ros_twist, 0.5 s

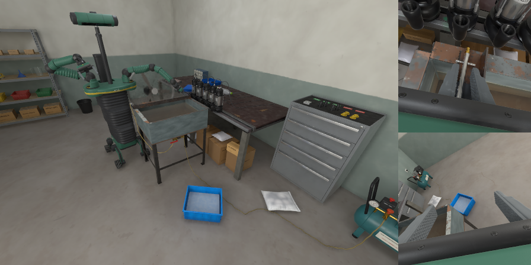R 427 -241 642, 86 10 -50, -6 -95 -30, 110. L 484 758 279, 9 65 -76, 99 -13 0, 24. Base. Camera 2200 -527 988, -64 57 -51, 66 75 2

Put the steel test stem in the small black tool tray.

right_twist: {linear: {x: 0.000, y: 0.000, z: 0.000}, angular: {x: 0.00, y: 0.00, z: 0.00}}
right_gripper: {position: 0.110}
left_twist: {linear: {x: 0.002, y: 0.012, z: -0.036}, angular: {x: 0.00, y: 0.00, z: 0.00}}
left_gripper: {position: 0.024}
cmd_vel: {linear: {x: 0.000, y: 0.000}, angular: {z: 0.000}}
